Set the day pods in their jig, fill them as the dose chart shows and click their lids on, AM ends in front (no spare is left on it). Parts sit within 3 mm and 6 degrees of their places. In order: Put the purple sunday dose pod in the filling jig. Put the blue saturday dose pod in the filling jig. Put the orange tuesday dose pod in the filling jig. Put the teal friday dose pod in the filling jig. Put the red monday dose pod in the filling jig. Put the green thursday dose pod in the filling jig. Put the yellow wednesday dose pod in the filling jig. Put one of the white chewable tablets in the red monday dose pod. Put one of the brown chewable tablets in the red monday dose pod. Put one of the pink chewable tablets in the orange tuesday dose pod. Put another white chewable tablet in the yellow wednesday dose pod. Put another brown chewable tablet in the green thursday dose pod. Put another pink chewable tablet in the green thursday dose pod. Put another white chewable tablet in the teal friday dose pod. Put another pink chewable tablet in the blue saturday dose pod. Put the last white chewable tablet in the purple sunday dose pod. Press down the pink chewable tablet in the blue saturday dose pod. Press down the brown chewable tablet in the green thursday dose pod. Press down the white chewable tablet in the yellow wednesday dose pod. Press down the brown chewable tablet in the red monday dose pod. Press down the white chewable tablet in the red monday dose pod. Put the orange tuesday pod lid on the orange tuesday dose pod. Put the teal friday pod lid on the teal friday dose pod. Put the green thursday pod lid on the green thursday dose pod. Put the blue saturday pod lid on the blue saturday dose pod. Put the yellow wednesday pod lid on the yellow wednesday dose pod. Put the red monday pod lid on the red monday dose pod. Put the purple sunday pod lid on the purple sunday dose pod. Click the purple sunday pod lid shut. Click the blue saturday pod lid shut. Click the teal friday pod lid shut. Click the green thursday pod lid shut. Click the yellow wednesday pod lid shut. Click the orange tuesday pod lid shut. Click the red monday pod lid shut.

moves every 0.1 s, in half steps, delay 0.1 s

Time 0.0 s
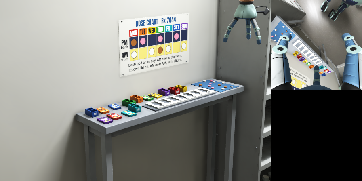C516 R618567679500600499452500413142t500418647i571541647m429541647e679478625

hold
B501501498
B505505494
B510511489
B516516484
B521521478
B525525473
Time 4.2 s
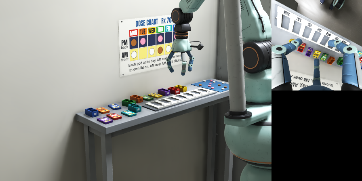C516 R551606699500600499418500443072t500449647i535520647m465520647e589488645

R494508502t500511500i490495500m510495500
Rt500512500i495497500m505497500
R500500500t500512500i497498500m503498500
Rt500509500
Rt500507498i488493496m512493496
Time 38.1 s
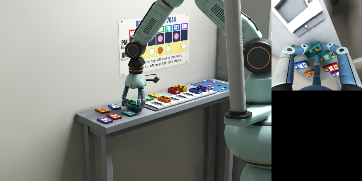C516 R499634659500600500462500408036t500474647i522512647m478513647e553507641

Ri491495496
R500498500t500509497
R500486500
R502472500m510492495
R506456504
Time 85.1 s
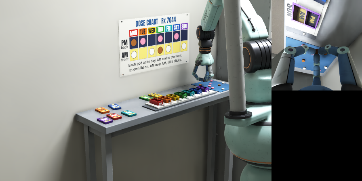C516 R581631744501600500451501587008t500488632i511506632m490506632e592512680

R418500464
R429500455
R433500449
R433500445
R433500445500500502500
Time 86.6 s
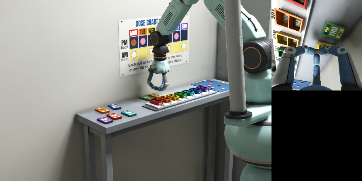C516 R524631704501600500451500587008t500488632i511506632m490506632e566507659

R452500445i495495496m505495496
R466500442
R484500439
R500500440
R516500445
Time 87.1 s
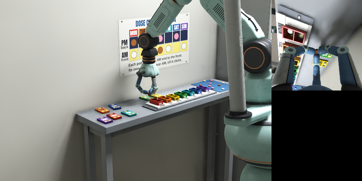C516 R514631688501600500451500587008t500487632i511506632m490505632e563505652

R525500452
R524500464
R518502477
R509506487
R504510494
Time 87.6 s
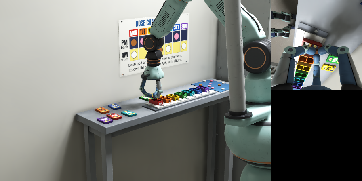C516 R519631678500600500451500587008t500487632i511506632m490505632e565501648

R502510498
R500508502
hold
hold
hold
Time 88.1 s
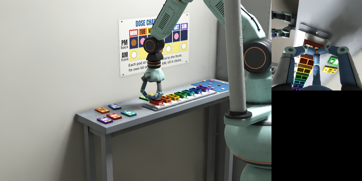C516 R519633677500600500451500587008t500487632i511506632m490505632e564502649

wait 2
Rt500503498i497497498m502498498
Rt500499500i499500500m501500500
Rt500498500i502501500m498501500
Rt500495500i504502500m496502500
Rt500494500i506503500m493504500
Ri505503500
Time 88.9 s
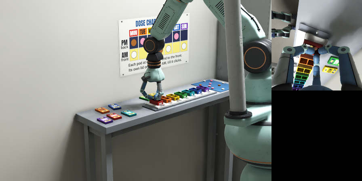C516 R519633677500600500451500587016t500483632i514507632m487507632e564502649

hold
hold
R504494502m500501500
R509484509
R522482526
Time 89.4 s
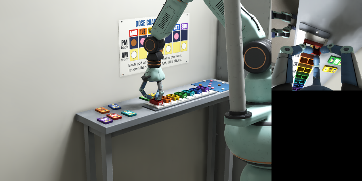C516 R520631678500600500451500587023t500481632i517509632m483509632e565501649

R541490545
R556498562
R567500575
R573500581
R577500585
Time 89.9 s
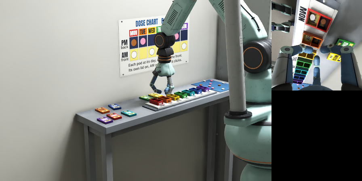C516 R536630695500600499451500587023t500481632i517509632m483510632e573500656

R577500583
R577500583
R575500581
R575500581
R575500581
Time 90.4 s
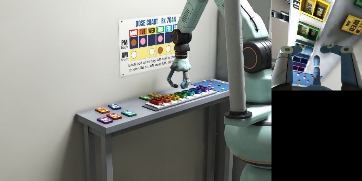C516 R556630717499600499451500587023t500481632i517509632m483510632e583503666

R577500583
R575500583
R575502583
R575500581
R575500581
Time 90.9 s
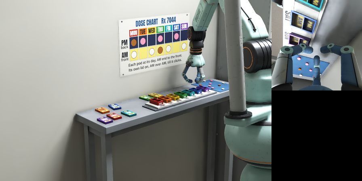C516 R577630740499600499451500587023t500481632i517509632m483510632e592509678

R575500581
R575502581
R563504570
R550506555
R534510538
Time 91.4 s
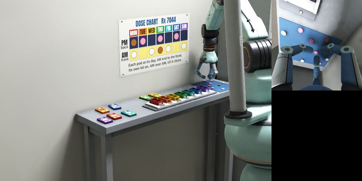C516 R595631759499600499451500587023t500481632i517509632m483510632e601520688

R519516519
R507516509
hold
hold
hold
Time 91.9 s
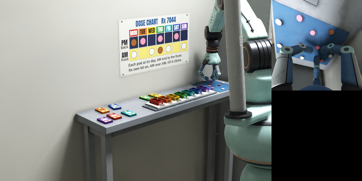C516 R598633762500600500451500587023t500481632i517509632m483510632e602523690

R496514500
R494526500
R496530502
R498524502502502498500
R500514500
